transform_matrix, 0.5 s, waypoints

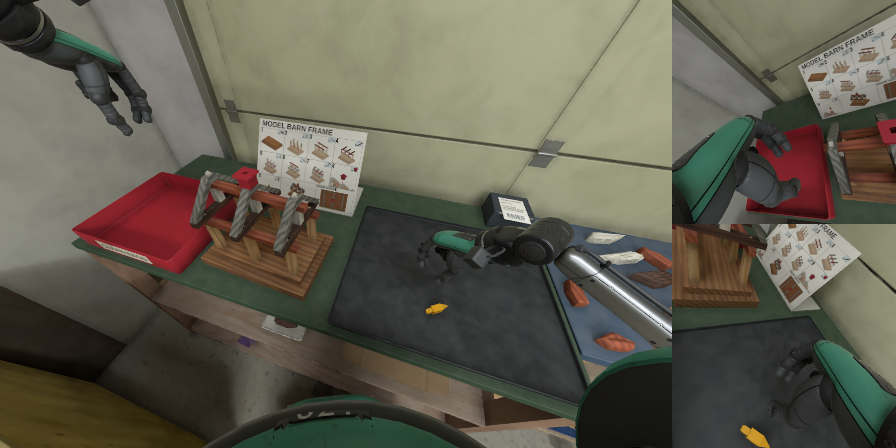R 359 -252 132, -8 15 -99, 95 31 -3, 31, tips 15 24 124, 24 70 125, 6 70 125, -10 40 66, -22 39 60. L 538 320 416, 0 0 -100, -100 0 0, 37, tips 15 -21 125, 23 -73 126, 6 -72 125, -10 -40 67, -22 -39 59. Base. Camera 95 -7 576, 69 -6 -72, -9 -100 0
right matrix: -0.307 0.949 -0.076 0.359 0.938 0.315 0.147 -0.252 0.163 -0.026 -0.986 0.132; gripper: 0.031; thumb: 0.015 0.024 0.124; index: 0.024 0.070 0.125; middle: 0.006 0.070 0.125; ring: -0.010 0.040 0.066; little: -0.022 0.039 0.060
left matrix: 0.002 -1.000 0.003 0.538 -1.000 -0.002 0.003 0.320 -0.003 -0.003 -1.000 0.416; gripper: 0.037; thumb: 0.015 -0.021 0.125; index: 0.023 -0.073 0.126; middle: 0.006 -0.072 0.125; ring: -0.010 -0.040 0.067; little: -0.022 -0.039 0.059
base: 0.000 0.000 0.000

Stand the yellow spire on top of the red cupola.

right matrix: -0.175 0.984 0.006 0.317 0.984 0.176 -0.010 -0.289 -0.010 0.004 -1.000 0.054; gripper: 0.032; thumb: 0.015 0.023 0.125; index: 0.023 0.070 0.126; little: -0.021 0.039 0.060
left matrix: 0.003 -1.000 0.004 0.538 -1.000 -0.003 0.004 0.320 -0.004 -0.004 -1.000 0.416; thumb: 0.015 -0.021 0.124; little: -0.021 -0.039 0.059
base: 0.000 0.000 -0.001
